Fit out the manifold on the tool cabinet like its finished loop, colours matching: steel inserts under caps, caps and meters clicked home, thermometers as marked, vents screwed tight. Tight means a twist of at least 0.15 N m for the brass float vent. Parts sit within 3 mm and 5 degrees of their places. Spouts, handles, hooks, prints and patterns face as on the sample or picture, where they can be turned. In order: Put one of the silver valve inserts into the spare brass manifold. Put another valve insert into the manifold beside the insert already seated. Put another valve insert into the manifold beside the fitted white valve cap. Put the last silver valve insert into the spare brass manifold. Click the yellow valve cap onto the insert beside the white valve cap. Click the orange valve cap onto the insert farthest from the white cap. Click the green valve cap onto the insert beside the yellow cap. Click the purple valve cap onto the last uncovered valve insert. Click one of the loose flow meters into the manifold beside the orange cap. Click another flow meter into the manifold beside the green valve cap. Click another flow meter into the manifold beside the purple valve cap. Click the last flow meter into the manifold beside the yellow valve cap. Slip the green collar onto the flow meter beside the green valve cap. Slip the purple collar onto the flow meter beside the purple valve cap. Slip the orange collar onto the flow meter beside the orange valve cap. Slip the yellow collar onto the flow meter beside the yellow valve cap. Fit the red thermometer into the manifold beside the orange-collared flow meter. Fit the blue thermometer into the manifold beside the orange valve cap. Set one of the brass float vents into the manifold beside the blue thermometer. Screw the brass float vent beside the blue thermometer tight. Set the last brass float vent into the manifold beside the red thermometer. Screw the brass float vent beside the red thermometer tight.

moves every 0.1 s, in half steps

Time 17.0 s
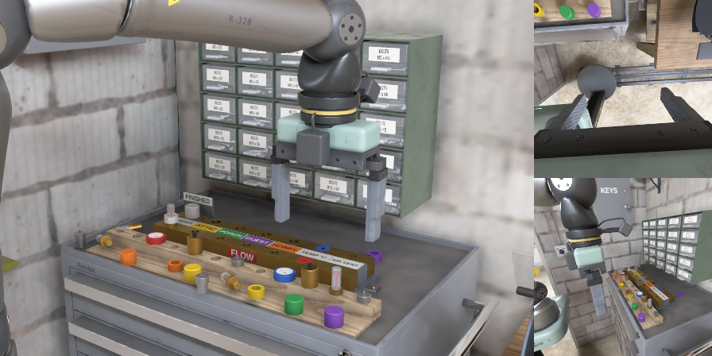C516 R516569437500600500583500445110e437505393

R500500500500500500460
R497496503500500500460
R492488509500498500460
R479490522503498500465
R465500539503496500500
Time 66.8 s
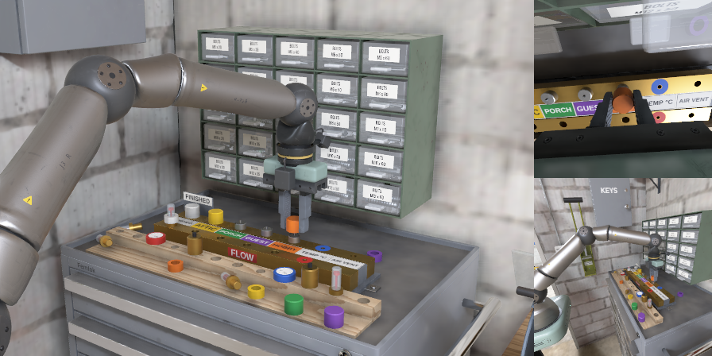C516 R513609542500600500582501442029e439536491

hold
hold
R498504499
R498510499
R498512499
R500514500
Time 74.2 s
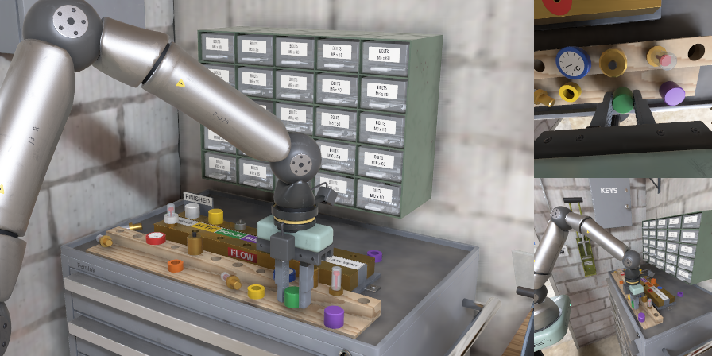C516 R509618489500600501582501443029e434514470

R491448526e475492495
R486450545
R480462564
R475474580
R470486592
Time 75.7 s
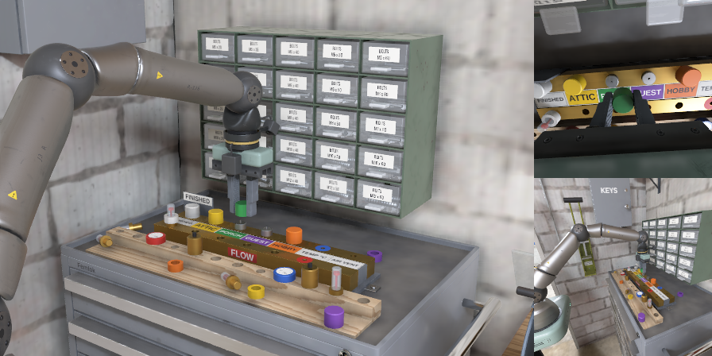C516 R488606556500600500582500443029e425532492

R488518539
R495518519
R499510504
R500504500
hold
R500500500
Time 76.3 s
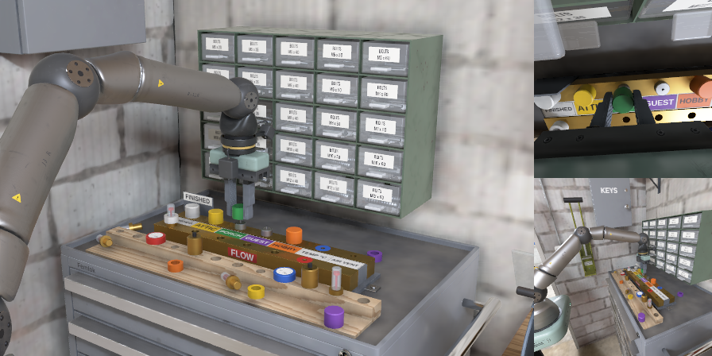C516 R486609560500600500582500443029e425535495

hold
R500504500
R503510500
R503514500
R500516500
R498518499
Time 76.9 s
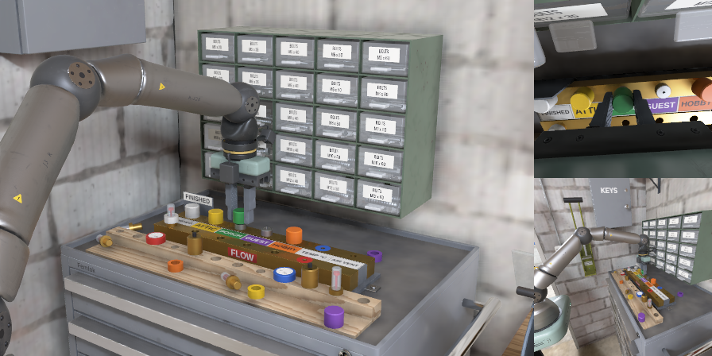C516 R487612560500600500582501443029e426536495

R500518500
R500520500
R500524500e495512509
R500528500
R500536500
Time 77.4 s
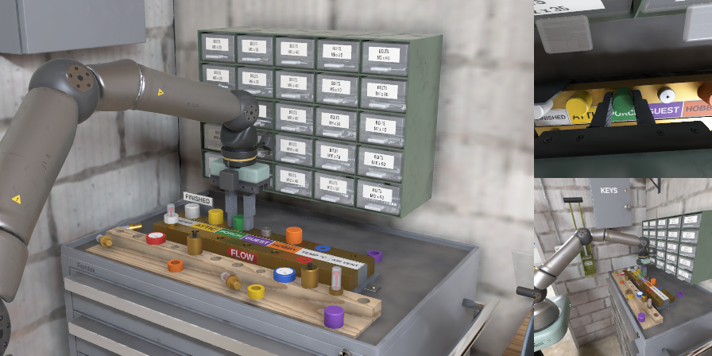C516 R487615560500600501582501443029e425537497

R500540500
R498542499
hold
hold
R498530499
R498516499
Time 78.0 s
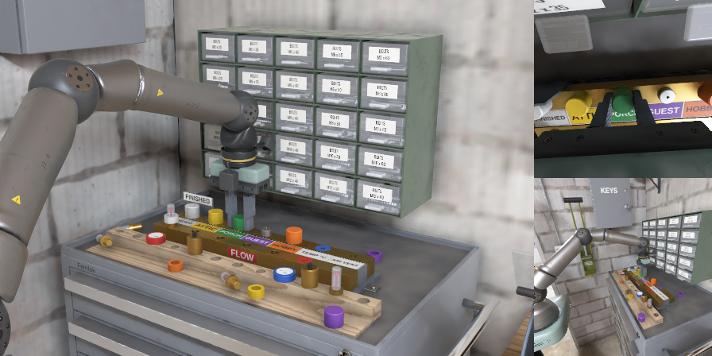C516 R487615560500600501582500443029e425537497

R498508499
R498500499
R500498500
R500496500
hold
R500496500499500502500
hold
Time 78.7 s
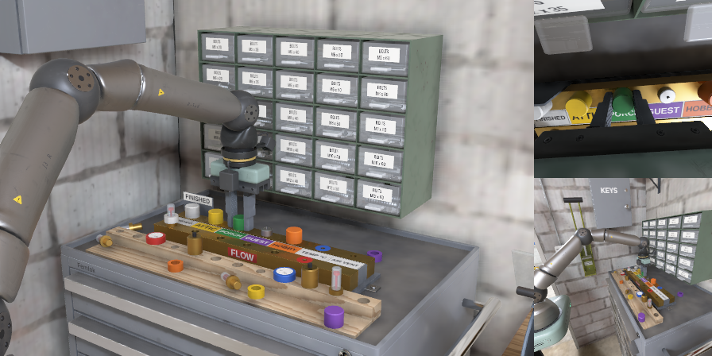C516 R487615560500600500582500443029e425537496

hold
R500496500500500500510
hold
R498498499499500502500
hold
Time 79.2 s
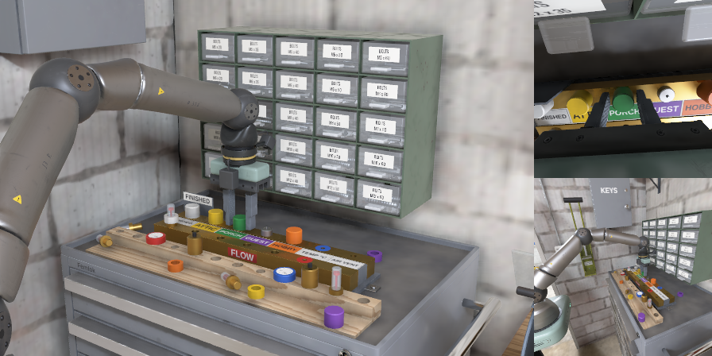C516 R487614560500600500582500443039e425537496

R500494500
R501480498
R505466491
R509456479
R518462460
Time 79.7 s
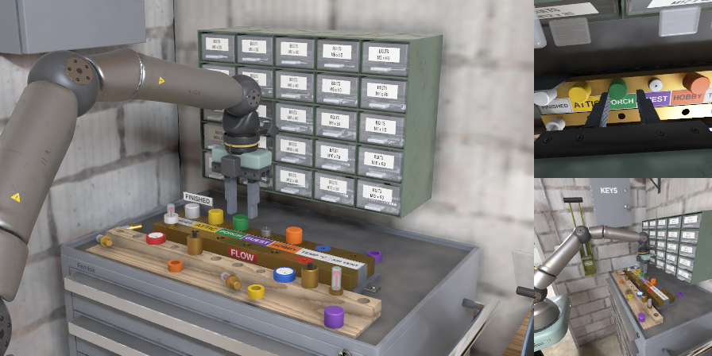C516 R488606557500600500582500443039e425534494

R527478439
R537492421e499464470
R540496411
R542498405
R545498402
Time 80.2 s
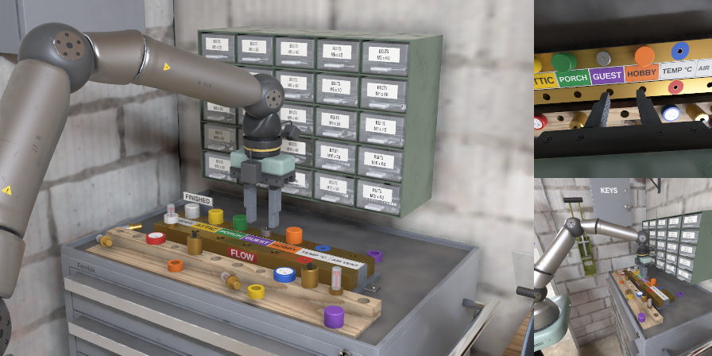C516 R499604534500600501582501443039e426524485

R545498405500500500505
R545498405
R546496403e516480469
R544496404
R544498404
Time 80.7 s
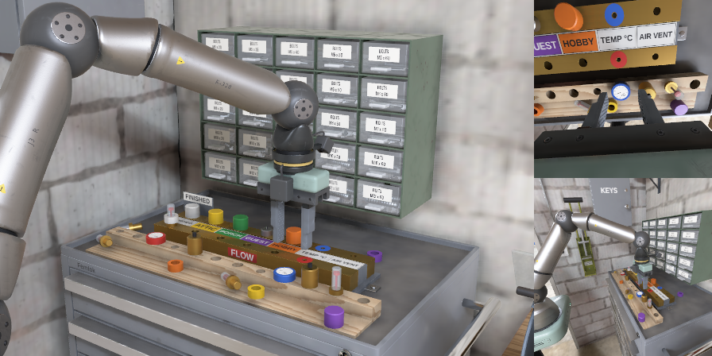C516 R511603508500600501582501443044e431517475

R544498404
R544498406
R543498411
R538504420e521498484
R530512436
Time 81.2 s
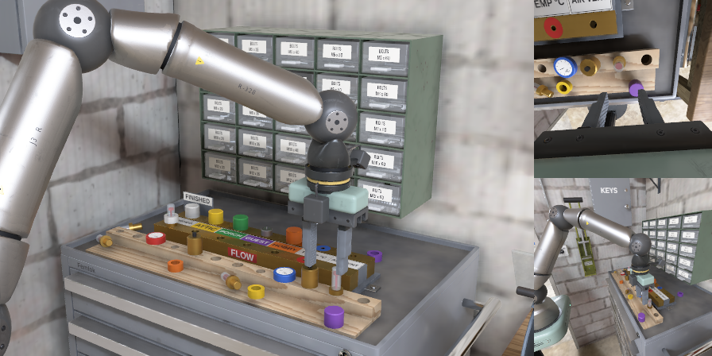C516 R522604483500600501582501443044e438514467

R520528454
R513550472
R507554485
R502540494
R500522500
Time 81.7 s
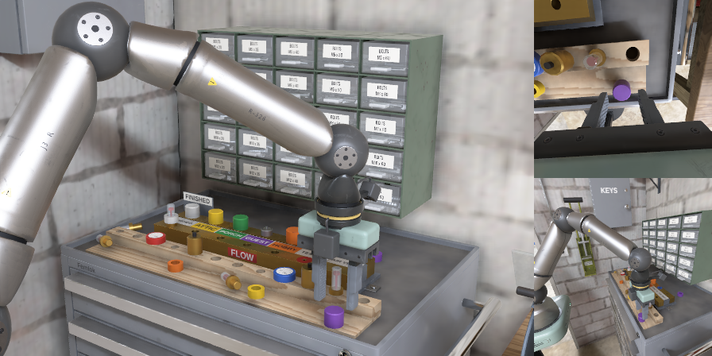C516 R525614478499600501582501443044e444517468

hold
R500502500
hold
hold
R499510502498500499500
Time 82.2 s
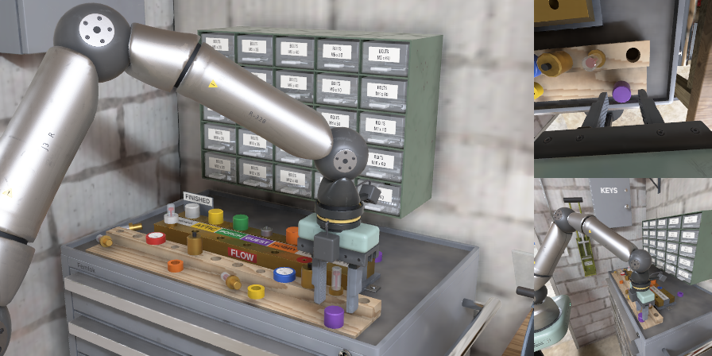C516 R525615478500600501582501443044e444517468

R497522500
R499528502
R500528500
R499522502
R499514502
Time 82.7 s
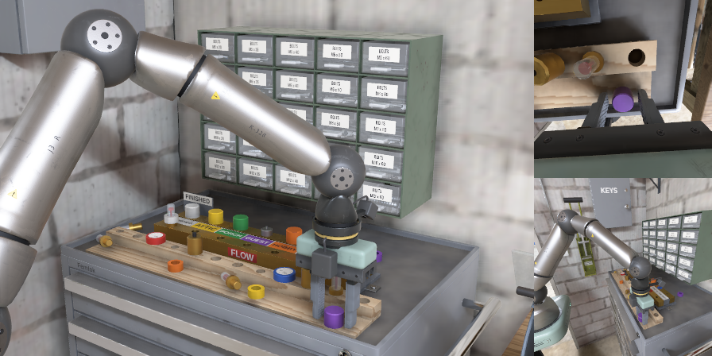C516 R524622478500600500582500443044e445519470

R500506500
hold
hold
R500500500500500500493
hold
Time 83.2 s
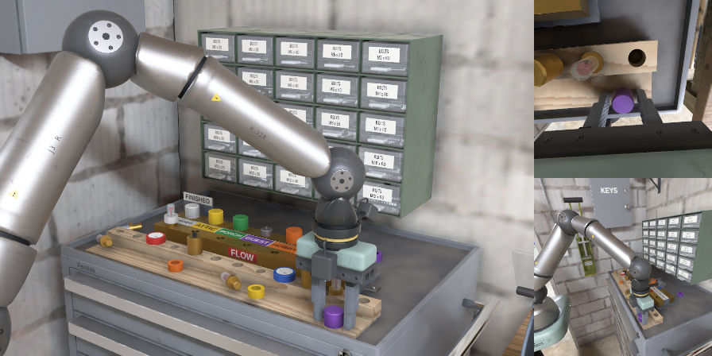C516 R524622478500600500582500443041e446519470

R500500500500500500493
R500500500500500500493
R500500500500500500493
R500500500500500500493
hold
R500500500500500500493
R500500500500500500504
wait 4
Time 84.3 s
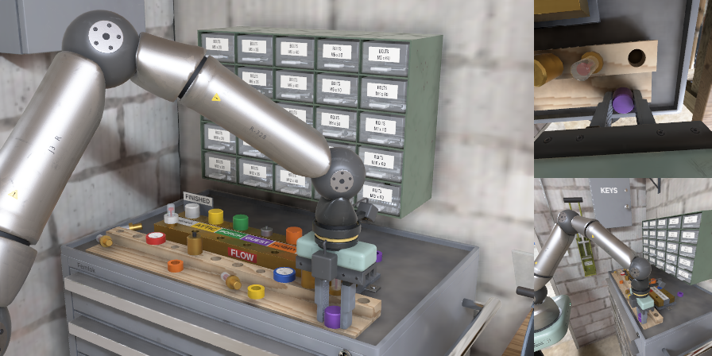C516 R524623478500600500582500443029e446519470

R500486500
R499468502
R496452507e481488495
R496442515
R487440534
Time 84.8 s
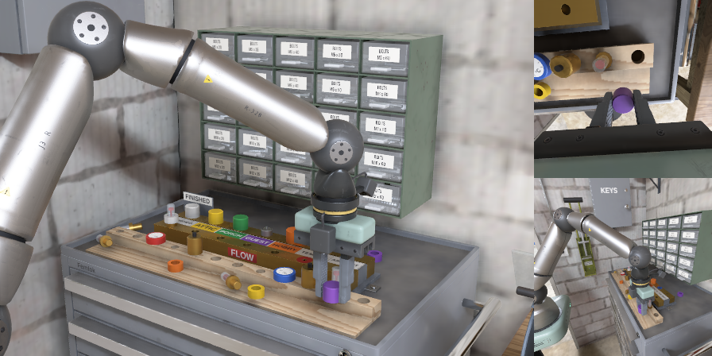C516 R523611481500600500582500443029e442517469

R483446551
R476466573
R470484589
R467496600
R465502601e481522542
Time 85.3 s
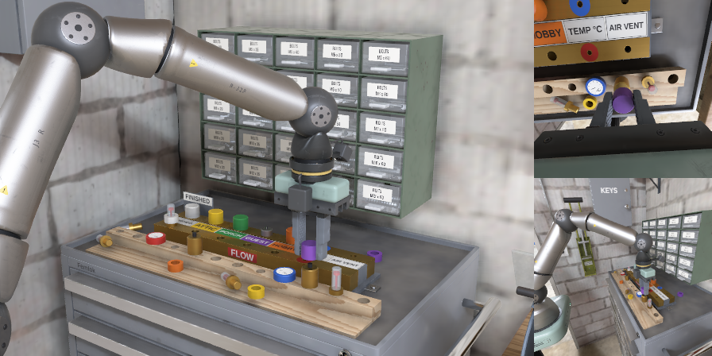C516 R516605503500600500582500443029e436517473

R465506601
R465506601
R467504602
R467504602
R467506600
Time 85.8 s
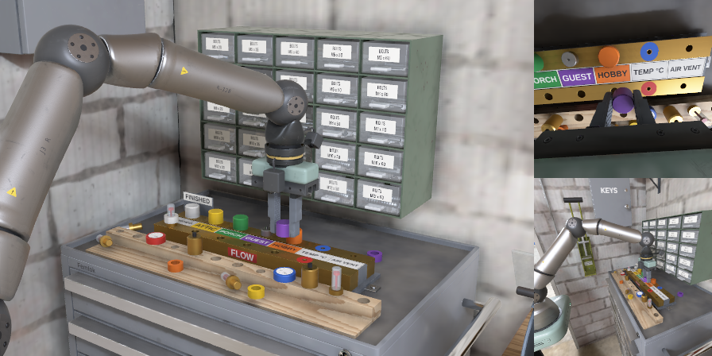C516 R507606529500600499582500443029e432525484

R466506597
R470508587e495540537
R477510572e497538534
R483510548
R490510528
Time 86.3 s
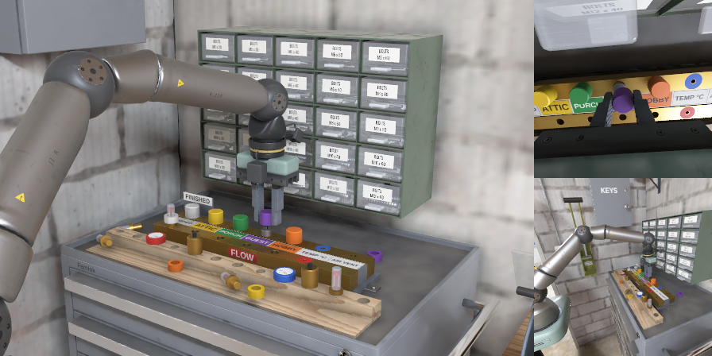C516 R500608550500600499582500443029e431534493

R495506512
hold
R500500500
hold
R500502500
R501506498
R501510498
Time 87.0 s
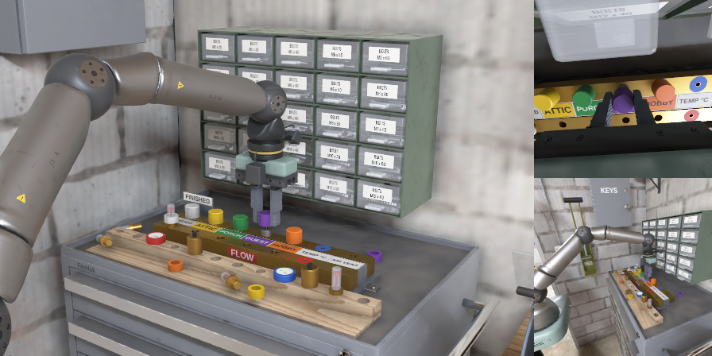C516 R500609551500600500582500443029e431535494

R500514500
R500514500
R500516500
R500518500
R500522500
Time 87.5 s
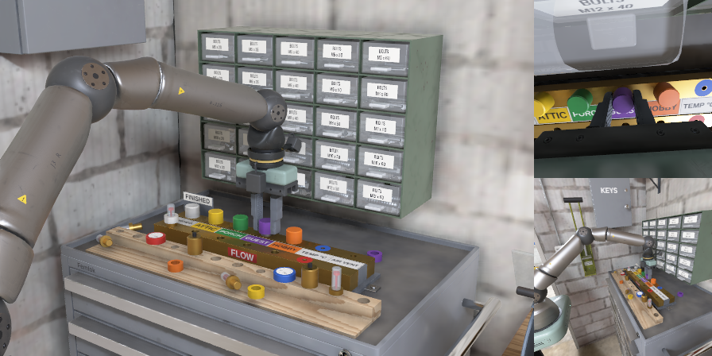C516 R500613551500600500582500443029e432536494

R500524500
R500530500
R500538500
R500542500499500502500
R500542500
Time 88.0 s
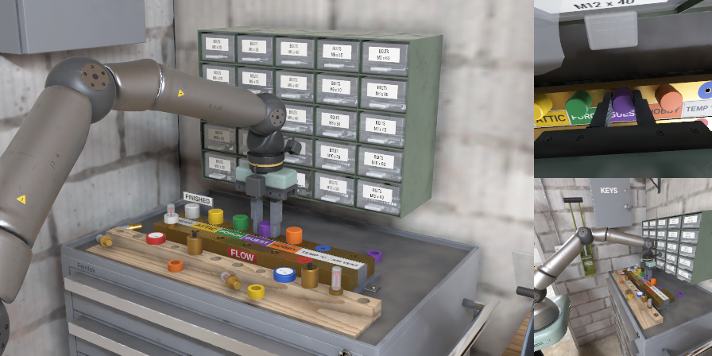C516 R500615551500600501582500443029e432537495

R500542500
hold
hold
R500530500
R501518498
R501508498
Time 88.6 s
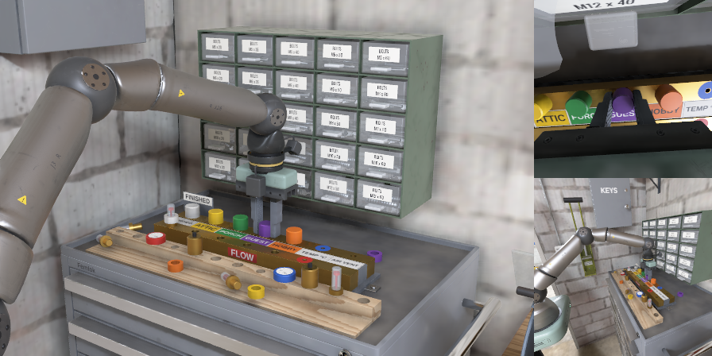C516 R500615551500600501582500443029e432536494

R501502498
R501498498
R501496498
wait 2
R501496498499500502510
hold
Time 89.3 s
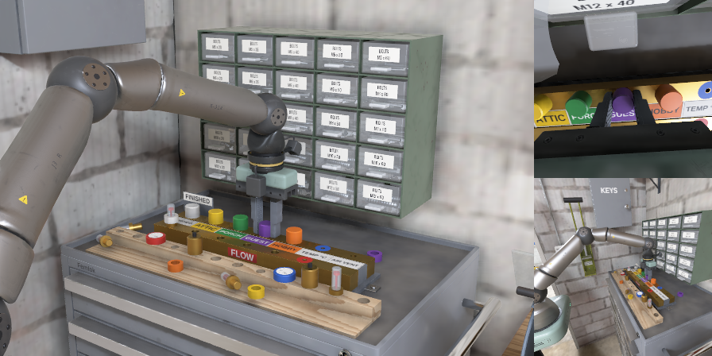C516 R500615551500600501582500443038e432536494

hold
hold
R499494502
R498480499
R496470492500494500500
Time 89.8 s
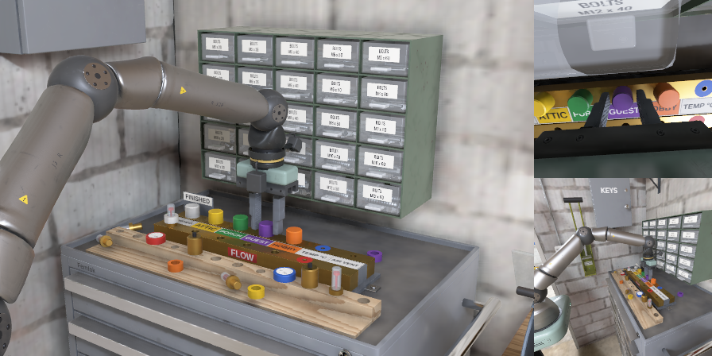C516 R500612551500600500582500443039e432536494

R493466481500488500500
R489472470500480500493e481468479
R488484459500472500500e478466474
R484498453500466500500
R484506448500464500500
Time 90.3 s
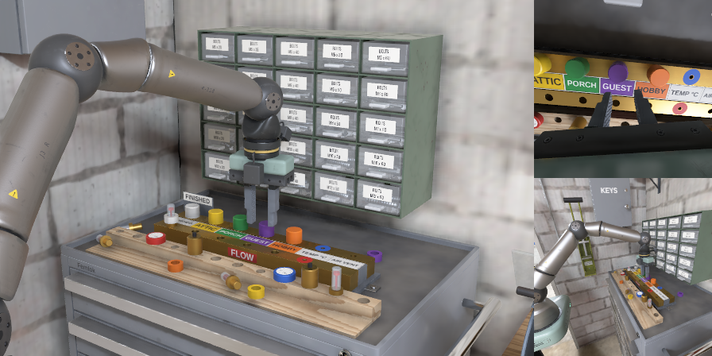C516 R497607542500600500592500462032e428527487

R482508446500464500500
R482508446500464500500
R482510446498464499500
R482510446498464499500
R482510446499464502500
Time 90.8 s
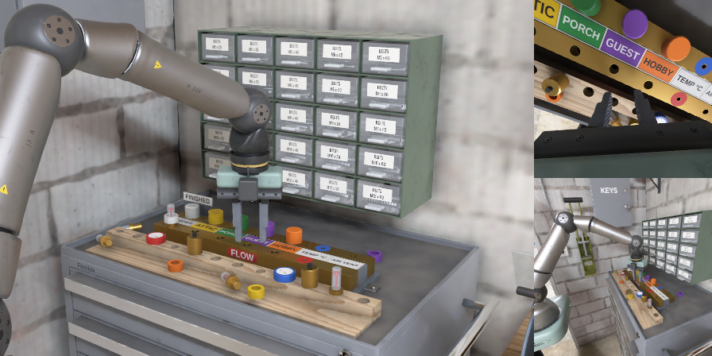C516 R492609527500600500600500496032e425517476

R482510446499464502500
R482510446498464499500
R481508448500464500500e491476464
R483510452500468500500
R488512459500472500500
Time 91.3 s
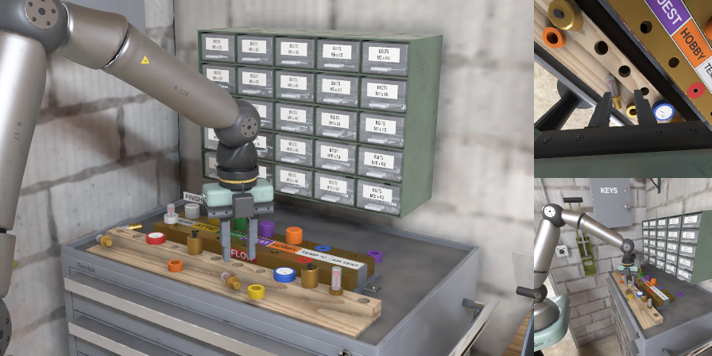C516 R487611514500600500596500527032e423509465

R491512467499478502500
R494512479497486500500
R495510491498492499500
hold
hold
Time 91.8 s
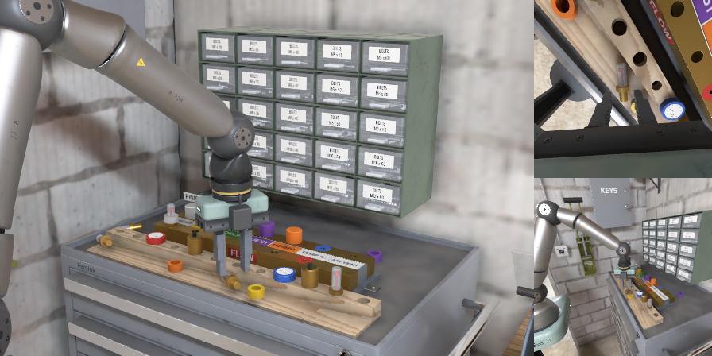C516 R485615508500600500591500541032e423508462

hold
hold
R502512501
R500522503
R499526502
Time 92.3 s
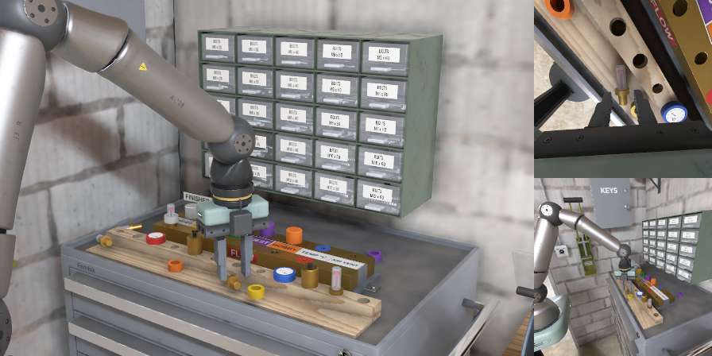C516 R485618508500600499591500541032e424509464

R500524500
R500520500
R500512500
R500506500
R500502500
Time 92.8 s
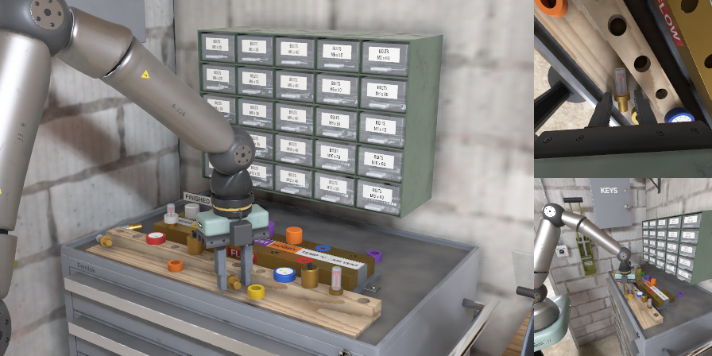C516 R485621508500600499591500541032e425510466

hold
R500500500500500500497
R500500500
R500500500500500500497
hold
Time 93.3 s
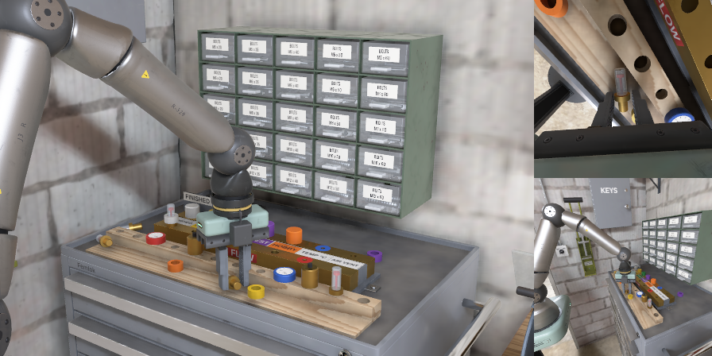C516 R485621508500600499591500541026e425510466

R500500500500500500497
hold
R500500500500500500497
hold
R500500500500500500497
hold
R500500500500500500497
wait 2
R500488500
R500476500500498500500
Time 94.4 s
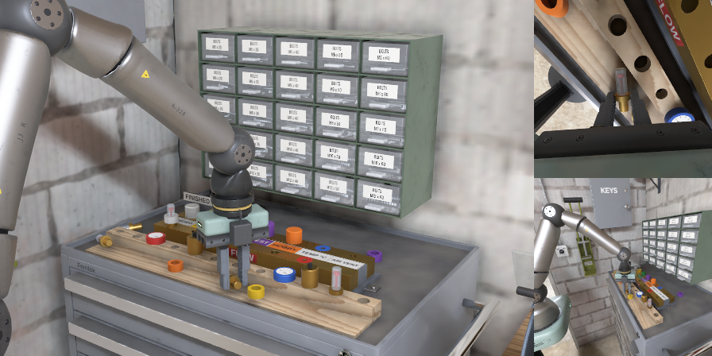C516 R485620508500600499591500541022e425510465

R500474497500492500500
R500478497500486500500
R500484500500478500500
R500490500500472500500
R498498499500470500500
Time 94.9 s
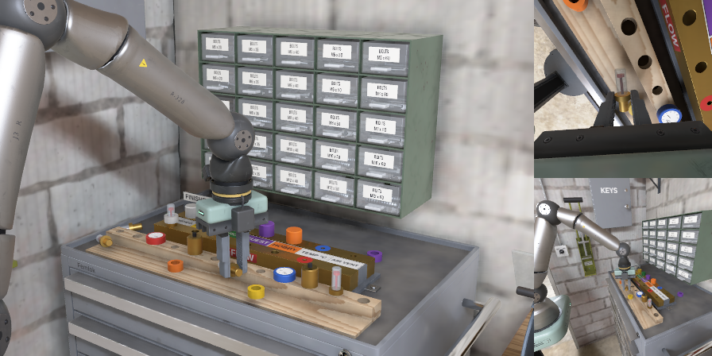C516 R485615508500600500583500555022e425508461

R497504497500468500500
R498506499502468501500
R498506499502468501500
R500506497500472500500
R498508499500478500500
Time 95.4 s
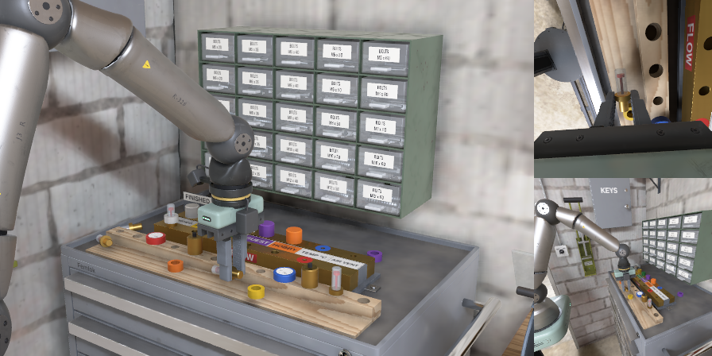C516 R485617507500600500564500577022e427507460

R498510499500486500500e499504507
R498510499500492500500
R499506502
hold
hold
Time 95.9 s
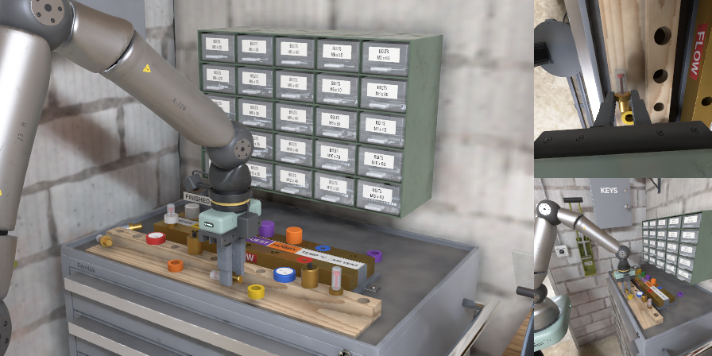C516 R485619507500600500558500582022e427508461

hold
R500506500
R500510500
R500512500500498500500
R498510499
hold
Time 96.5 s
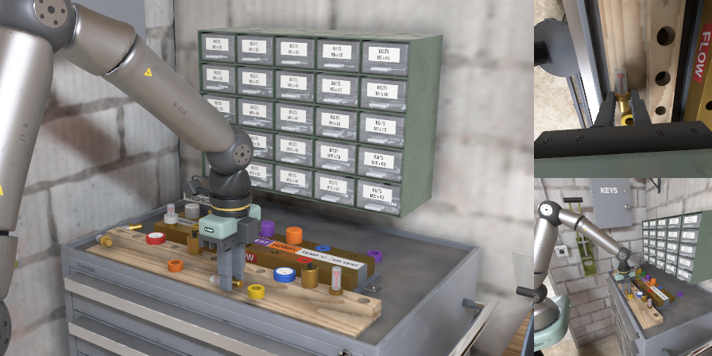C516 R484621507500600500557500582022e427508462

hold
hold
R502500501500500500509
hold
R500500500
hold
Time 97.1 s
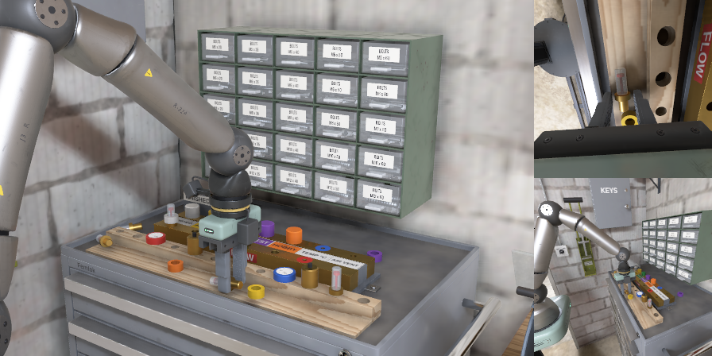C516 R484621507500600500557500582031e427509462

R500494500
R499482502498500499500
R496474502495500493500
R493474505492500488500
R489480507487500481497
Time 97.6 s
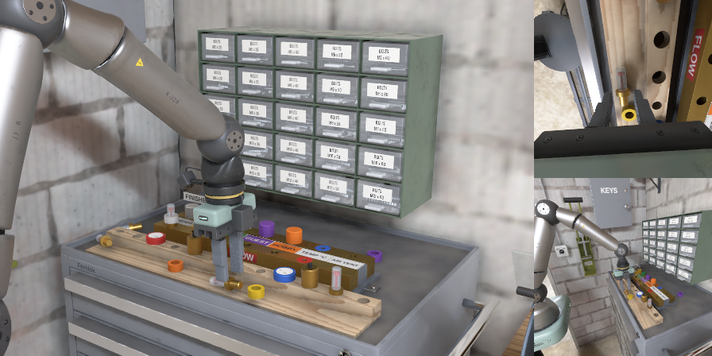C516 R484616508506600496557500582031e424507461

R488488508484500476497
R484494510481500473500
R484498510479500472500
R483498512480500471500
R484498510480500471500
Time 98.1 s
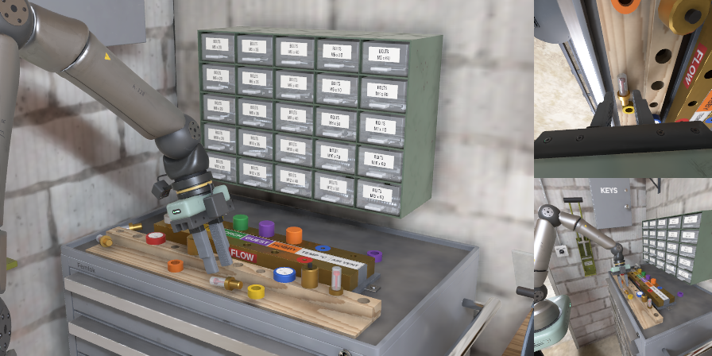C516 R479614510532592478557500582028e413509466

R485498511479500472500e444526542
R485500511479500472500e442530545
R487500510482500472500
R491502508484500476500
R495504503488500483500
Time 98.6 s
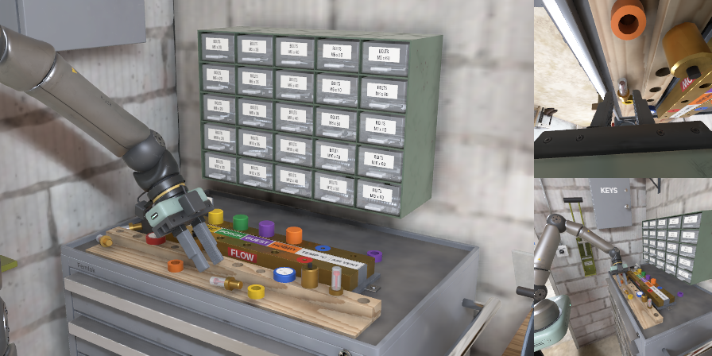C516 R476614513553577463557500582028e399517477

R498506499492500488500
R501506496
R500504500498500499500
hold
hold
R508510496498500499500
